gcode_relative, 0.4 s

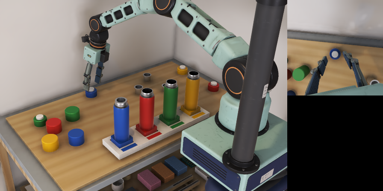R 743 65 80, 19 8 -98, 35 -94 0, 64. Base. Camera -491 762 864, 67 -53 -52, -61 -79 1

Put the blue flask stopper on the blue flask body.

G91 G1 X6.3 Y1.6 Z-31.2 A-0.5 B0.0 C-0.5 S64.1
